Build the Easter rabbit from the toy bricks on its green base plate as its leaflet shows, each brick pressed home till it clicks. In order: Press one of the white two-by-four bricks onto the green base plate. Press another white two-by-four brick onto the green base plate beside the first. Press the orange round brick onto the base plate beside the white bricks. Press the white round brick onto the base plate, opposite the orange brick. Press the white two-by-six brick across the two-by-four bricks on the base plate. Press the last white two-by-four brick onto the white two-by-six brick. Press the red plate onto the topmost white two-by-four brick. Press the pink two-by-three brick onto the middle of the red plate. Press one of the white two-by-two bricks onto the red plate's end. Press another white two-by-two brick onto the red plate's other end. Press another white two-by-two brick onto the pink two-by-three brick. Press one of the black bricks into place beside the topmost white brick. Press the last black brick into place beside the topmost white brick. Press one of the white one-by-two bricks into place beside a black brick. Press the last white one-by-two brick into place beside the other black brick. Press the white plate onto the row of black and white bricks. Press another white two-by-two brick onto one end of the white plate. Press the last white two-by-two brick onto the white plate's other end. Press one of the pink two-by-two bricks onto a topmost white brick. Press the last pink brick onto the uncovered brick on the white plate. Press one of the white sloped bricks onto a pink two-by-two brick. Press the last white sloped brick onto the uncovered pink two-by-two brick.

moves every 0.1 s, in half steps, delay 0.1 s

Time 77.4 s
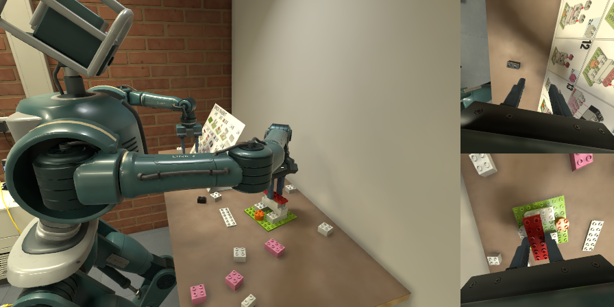C522 R537613427500600500415500447031e509551358 L455608515500600500597500523048e381547527

R501504498
R504504499
R504504501
R500506502
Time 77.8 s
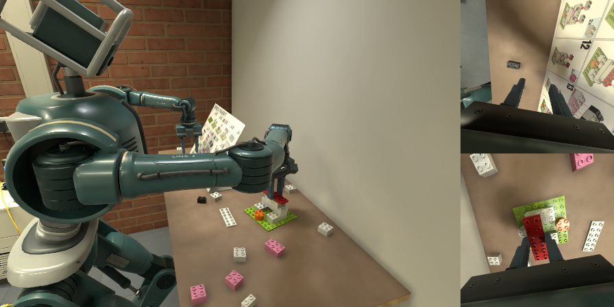C522 R537613427500600500415500447031e509551358 L455608515500600500597500523048e381547527

R497506503
R498512500
R498520499
R498528499
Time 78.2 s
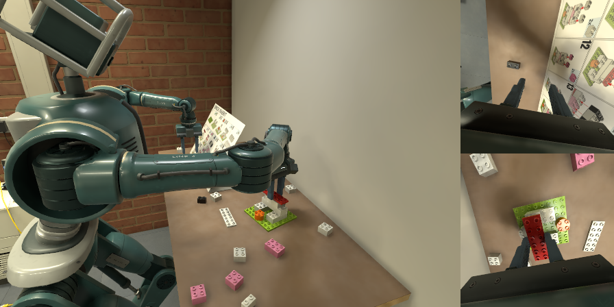C522 R537613427501600500415501447031e509551358 L455608515500600500597500523048e381547527

R498534499
R498534499
R498528499
R498516499
R498504499
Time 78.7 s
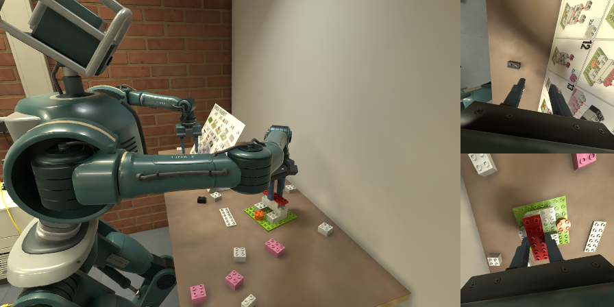C522 R537614427501600500415501447031e509551358 L455608515500600500597500523048e381547527

R498502499
hold
hold
hold
R500500500499498502510
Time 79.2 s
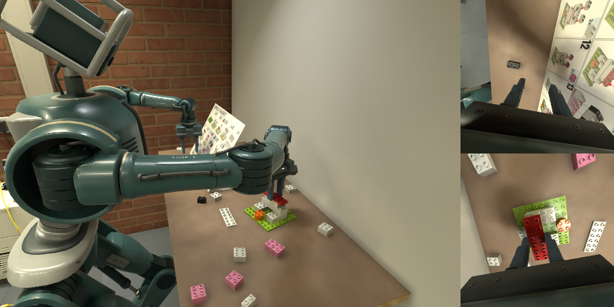C522 R537614427501600500415501447031e509551358 L455608515500600500597500523048e381547527

hold
hold
R500502500500500500500
hold
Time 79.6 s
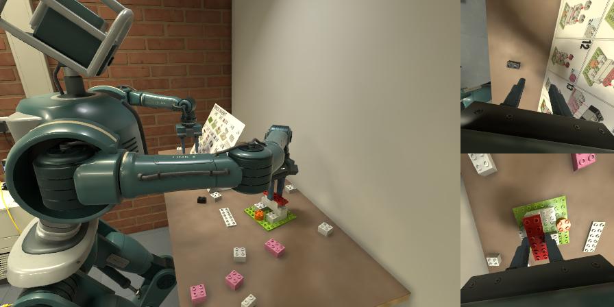C522 R537614427500600500416500446031e509551358 L455608515500600500597500523048e381547527

hold
R500498500
R498486500
R499472496
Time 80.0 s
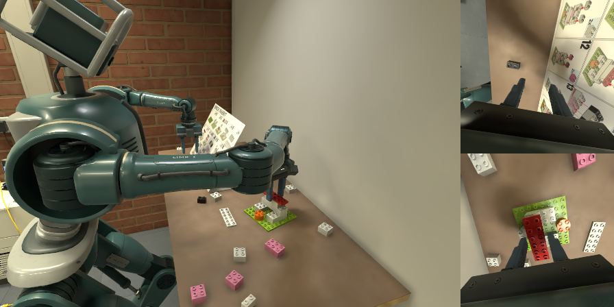C522 R537614427500600500416500446041e509551358 L455608515500600500597500523048e381547527

R498464476500498500500
R496466453500496500508
R492480428500492502500e509482421
R490496412500492502500e505490408
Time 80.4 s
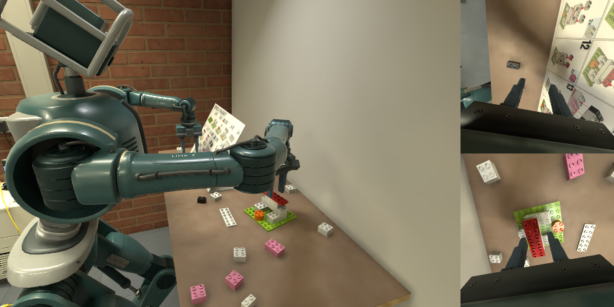C522 R537608422500600500417500445042e510548352 L455608515500600500597500523048e381547527

R489510402498492500500e499498401
R489518402498492500500e493504407
R490524405499492502500
R489530408500492502500
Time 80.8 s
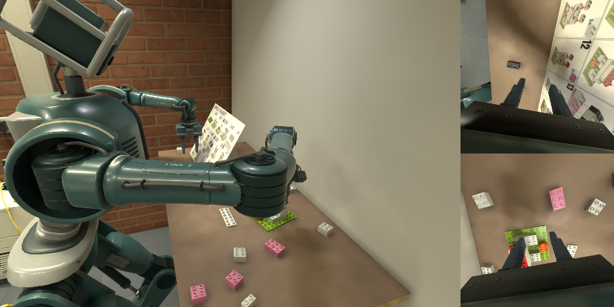C522 R534608403500600500420500440049e510547332 L455608515500600500597500523048e381547527

R490534420500492502500
R492536436498492500500
R495534458
R497530474
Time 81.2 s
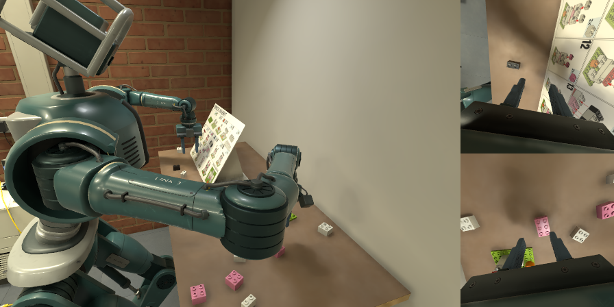C522 R532615386500600500424500435049e506550317 L455608515500600500597500523048e381547527

R498522486500498500500
R499514494
R500506498
R500504500
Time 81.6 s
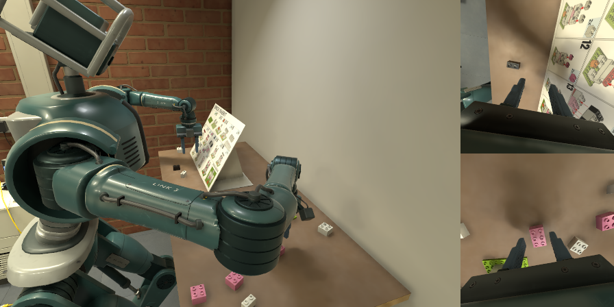C522 R532620382500600500425499434049e505552314 L455608515500600500597500523048e381547527

hold
hold
hold
R500512500500502500500
R500524502500504500500
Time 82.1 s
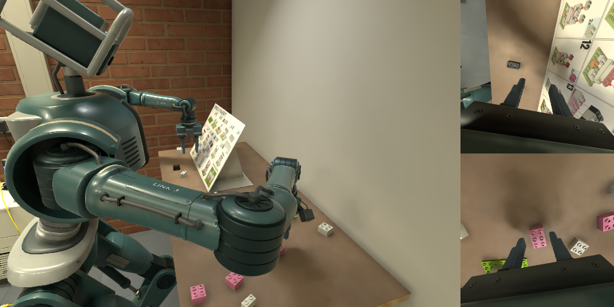C522 R532621382500600500425499434049e505552314 L455608515500600500597500523048e381547527

R500532502
R498532500
R498526500
R500516500502500500472
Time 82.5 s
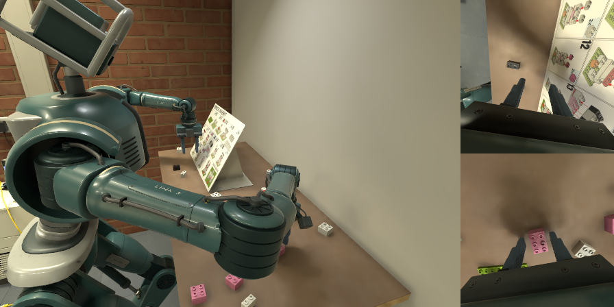C522 R532626382499600499424499435049e505555315 L455608515500600500597500523048e381547527

hold
hold
hold
hold
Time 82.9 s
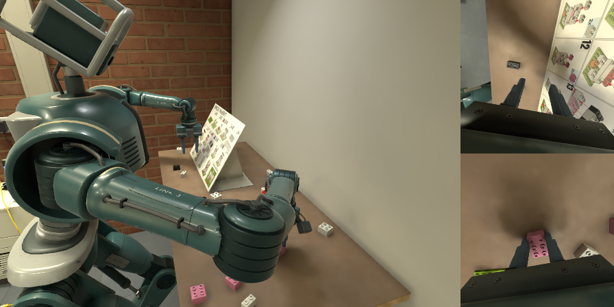C522 R532628382500600500424500435031e505556315 L455608515500600500597500523048e381547527

hold
R500498500
R500486500500496500500
R500472502500490500500
R501460506500478500500
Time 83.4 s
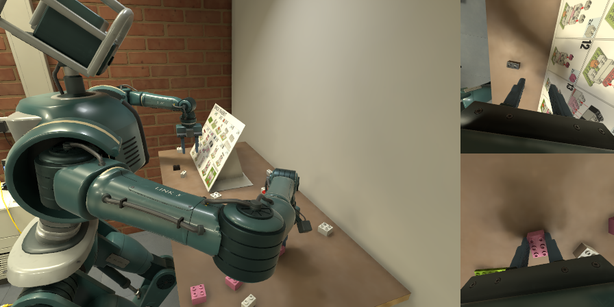C522 R532627382500600500424500435030e505555314 L455608515500600500597500523048e381547527

R501450512500466500500
R502442524500454500500
R504438538500448500500
R505444552498444500500
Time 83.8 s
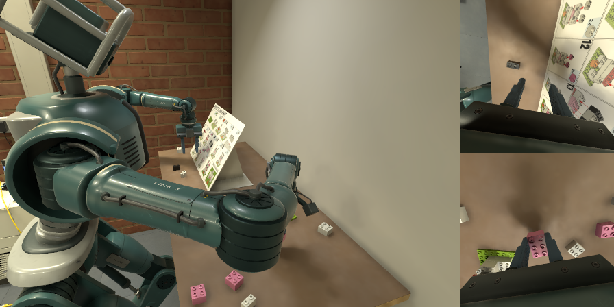C522 R532615386500600501446500416030e506550317 L455608515500600500597500523048e381547527

R507454560498444500500e518474555
R509462568500444500500
R510468572502444500500
R509476574500444500500
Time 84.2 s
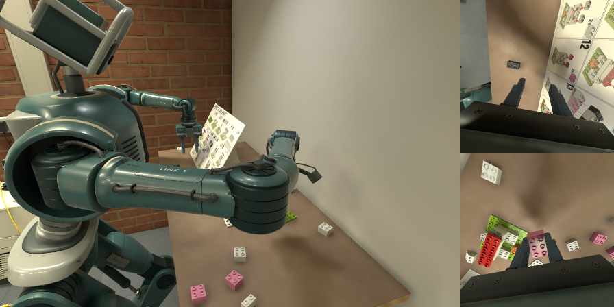C522 R534607397499600500479500402030e509546327 L455608515500600500597500523048e381547527

R509482576500444500500
R510488578502444500500
R509494576501444498500
R509502566501450498500
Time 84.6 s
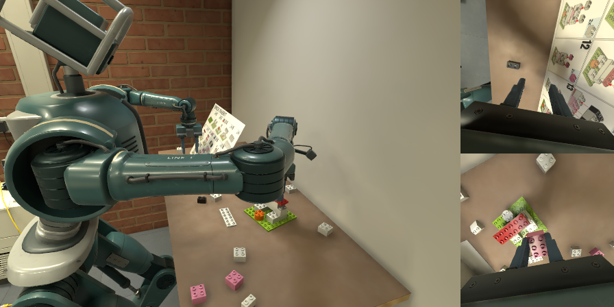C522 R536603413499600500520500402030e510545343 L455608515500600500597500523048e381547527

R508510556500458500500
R506516540500470500500
R503520526500480500500
R501518512502490500500
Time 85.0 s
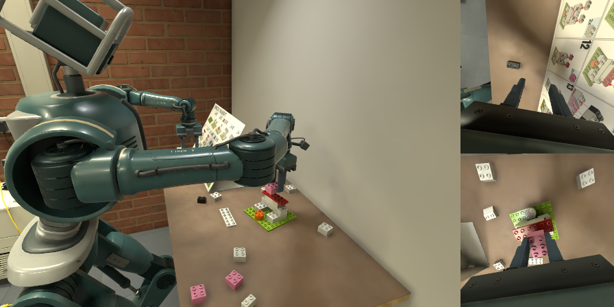C522 R537605426499600500551500414030e509546358 L455608515500600500597500523048e381547527

R501512504
R500506502
R500504500
R500502500
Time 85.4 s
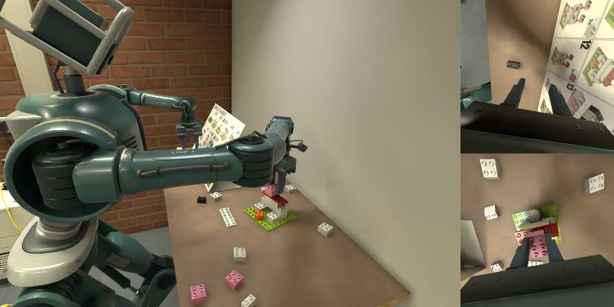C522 R537607427499600500553501415030e509547358 L455608515500600500597500523048e381547527

hold
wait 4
R498506500498498500500
R498512500
R498514500498498500500
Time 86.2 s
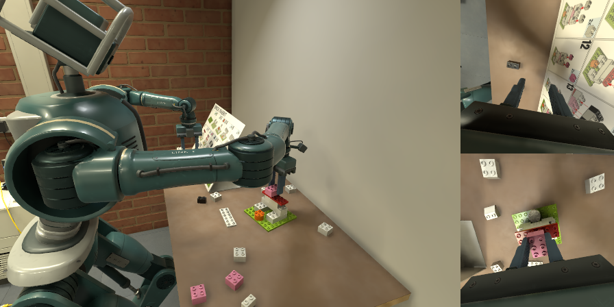C522 R537608427499600500554500416030e509548358 L455608515500600500597500523048e381547527

R502510500
R502506500
R503504497
R502504500
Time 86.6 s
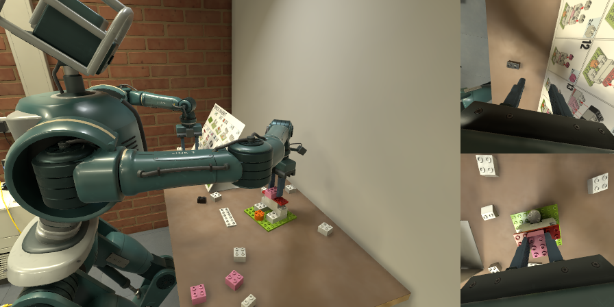C522 R537610427499600499554500416030e508549359 L455608515500600500597500523048e381547527

R502502501
R499502504
R497502503
R496502499
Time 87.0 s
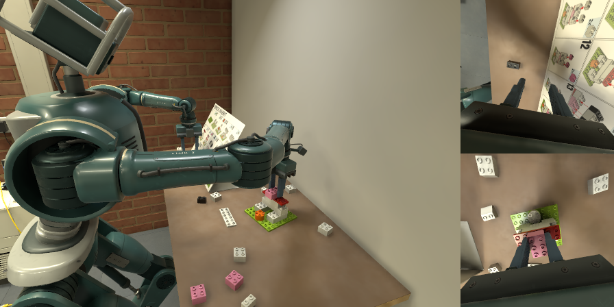C522 R538610427499600499554500416030e508549359 L455608515500600500597500523048e381547527

R497504497
R501508498
R502512500
R502516500
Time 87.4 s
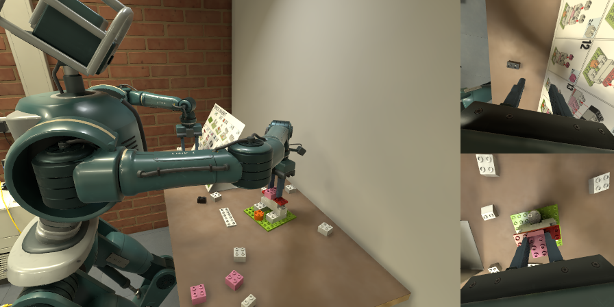C522 R537610427499600499554500416030e508549359 L455608515500600500597500523048e381547527

R502520500
R502518500
hold
R502508500
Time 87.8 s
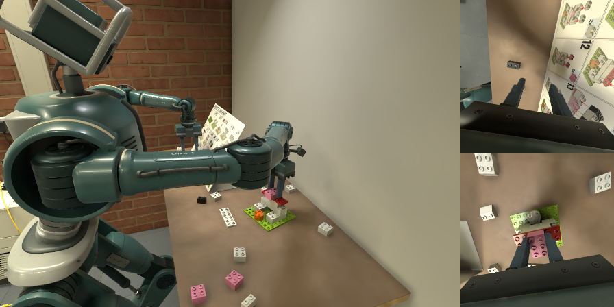C522 R537611427499600499554500416030e508550359 L455608515500600500597500523048e381547527

R501502498
R502500500
hold
R502500500
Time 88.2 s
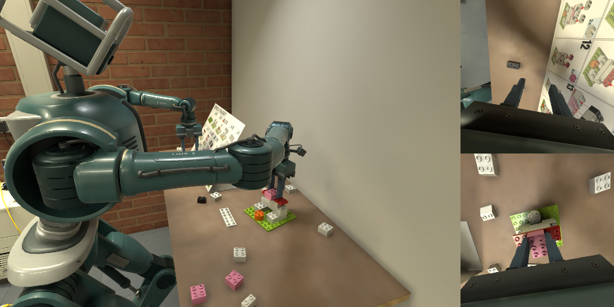C522 R537611427499600499554500416030e508549359 L455608515500600500597500523048e381547527

hold
R500500500500500500510
hold
R500500500
hold
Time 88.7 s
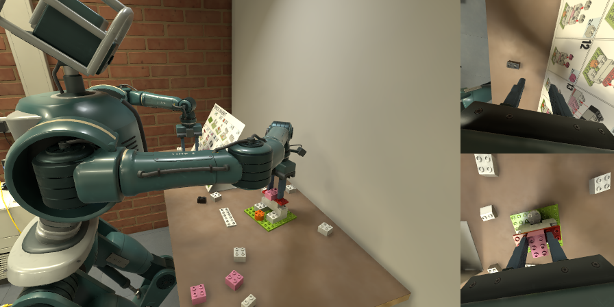C522 R537611427499600499554500416040e508549359 L455608515500600500597500523048e381547527

R500498500
R500484500
R497468497500502500500
R490456484500508500500
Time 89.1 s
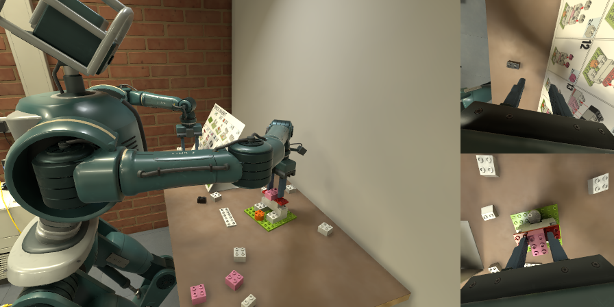C522 R537608427499600499554500416040e509548358 L455608515500600500597500523048e381547527

R479454466500514498508
R462470440500522498500
R449490420500526500500
R444506409500528502500
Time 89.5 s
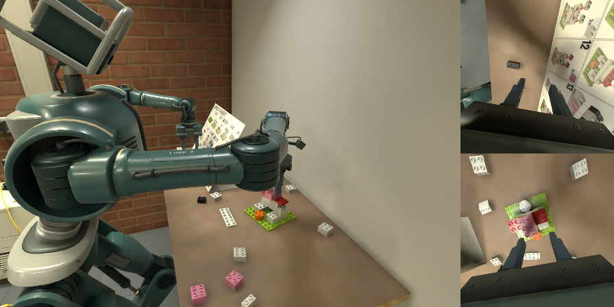C522 R531601418501600499543499410048e510544349 L455608515500600500597500523048e381547527

R442516410500528502500
R442526410500528500500
R442530410498528500500e480504406
R444536411499528502500
